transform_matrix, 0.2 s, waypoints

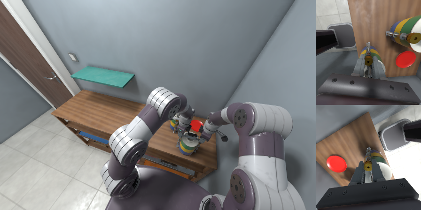R 423 -153 205, 1 0 -100, -96 27 -1, 23. L 421 -11 208, 0 0 -100, 96 -28 0, 23. Base. Camera 20 25 866, 66 22 -71, 31 -95 0
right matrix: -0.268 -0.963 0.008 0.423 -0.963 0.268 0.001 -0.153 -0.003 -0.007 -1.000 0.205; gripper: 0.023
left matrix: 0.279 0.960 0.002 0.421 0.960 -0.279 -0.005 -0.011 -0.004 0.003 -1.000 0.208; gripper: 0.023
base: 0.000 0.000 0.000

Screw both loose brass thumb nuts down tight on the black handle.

right matrix: -0.376 -0.926 0.012 0.424 -0.926 0.376 0.002 -0.153 -0.006 -0.011 -1.000 0.205; gripper: 0.030
left matrix: 0.382 0.924 -0.001 0.420 0.924 -0.382 -0.004 -0.012 -0.004 0.001 -1.000 0.208; gripper: 0.030
